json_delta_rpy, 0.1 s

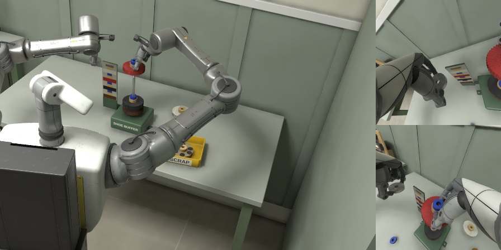R 686 -138 1043, -3 45 -89, 100 7 0, 16, tips 16 27 122, 18 71 124, 7 48 68, -11 47 60. L 704 28 1028, 0 0 -100, -98 -20 0, 26, tips 15 -21 122, 17 -78 124, 7 -49 68, -11 -47 60. Base. Camera -850 -347 1929, 80 -2 -60, 5 -99 10

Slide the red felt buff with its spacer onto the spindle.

{"right": {"position": {"x": -0.2, "y": -0.6, "z": -10.8}, "grip": 0.01}, "left": {"grip": 0.11}}
